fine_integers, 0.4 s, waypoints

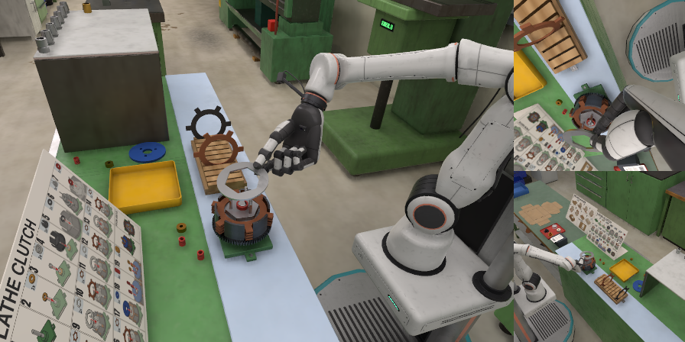R 475 -145 1010, 86 48 -18, -20 0 -98, 0, tips 21 57 176, 24 75 178, 9 64 89, -15 61 79, -31 59 72. Base. Camera 710 506 1498, -27 -77 -59, -95 30 4
47496,-14475,101042,-15027,9905,-6970,0,2097,5657,17604,2357,7463,17799,897,6414,8946,-1465,6062,7936,-3100,5948,7247,0,0,0

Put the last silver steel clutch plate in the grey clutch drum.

47365,-13382,97393,-15042,10846,-6669,57,2770,9071,16098,3000,4126,16141,895,6415,8937,-1422,6048,7922,-3027,5937,7259,-2,12,0
